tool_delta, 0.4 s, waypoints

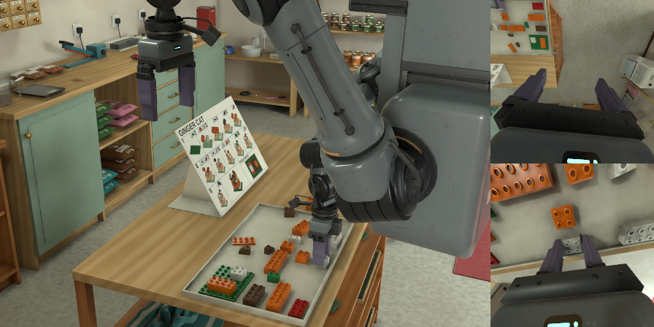R 204 802 1303, 0 100 0, 41 0 91, 38. L -136 299 991, 0 100 0, -53 0 -85, 94. Base. Camera 831, 0 38 92, 100 0 0

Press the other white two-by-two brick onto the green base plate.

R500500504500500500462 L500500500 B500500500
